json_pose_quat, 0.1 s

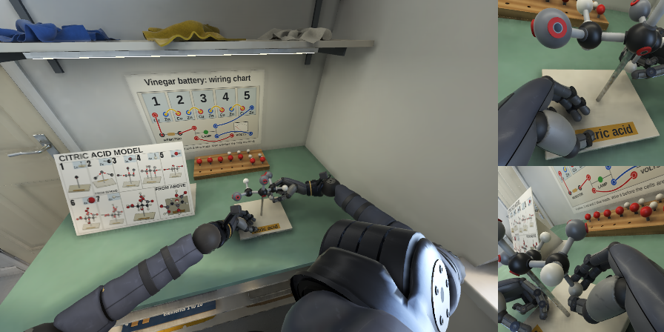R 378 -421 81, 20 90 -38, 98 -16 13, 14, tips 15 30 124, 25 60 125, 6 58 126, -10 42 58, -21 41 53. L 361 -299 35, -41 -62 -67, -89 43 15, 20, tips 15 -29 124, 24 -65 125, 6 -63 124, -10 -40 66, -21 -39 60. Base. Head -42 38. Camera 112 -56 584, 58 -52 -62, -67 -74 0
{"right": {"position": [0.378, -0.421, 0.081], "rotation": [0.317, -0.611, -0.563, -0.456], "gripper": 0.014, "thumb": [0.015, 0.030, 0.124], "index": [0.025, 0.060, 0.125], "middle": [0.006, 0.058, 0.126], "ring": [-0.010, 0.042, 0.058], "little": [-0.021, 0.041, 0.053]}, "left": {"position": [0.361, -0.299, 0.035], "rotation": [0.377, 0.509, -0.758, 0.156], "gripper": 0.020, "thumb": [0.015, -0.029, 0.124], "index": [0.024, -0.065, 0.125], "middle": [0.006, -0.063, 0.124], "ring": [-0.010, -0.040, 0.066], "little": [-0.021, -0.039, 0.060]}, "base": [0.000, 0.000, 0.000], "head": [-0.732, 0.669]}

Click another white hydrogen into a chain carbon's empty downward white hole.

{"right": {"position": [0.380, -0.423, 0.082], "rotation": [0.318, -0.611, -0.563, -0.456], "gripper": 0.000, "thumb": [0.016, 0.037, 0.122], "index": [0.023, 0.056, 0.125], "middle": [0.006, 0.056, 0.125]}, "left": {"position": [0.360, -0.294, 0.016], "rotation": [0.374, 0.520, -0.756, 0.138], "gripper": 0.025, "index": [0.024, -0.064, 0.125], "middle": [0.002, -0.071, 0.129]}, "head": [-0.730, 0.669]}
